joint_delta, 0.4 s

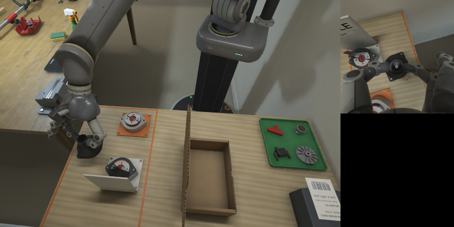R joints 22 43 -11 87 37 37 17, 732 -304 977, 49 2 -87, -2 -100 -4, 29, tips 0 -28 158, 30 105 171, 0 24 160, -30 107 170. Torso joints 797. Camera 872 69 1522, -53 -22 -82, -38 93 -1

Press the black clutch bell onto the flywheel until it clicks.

R304406332675493375807485t500514493i500490505m500477488r500496503
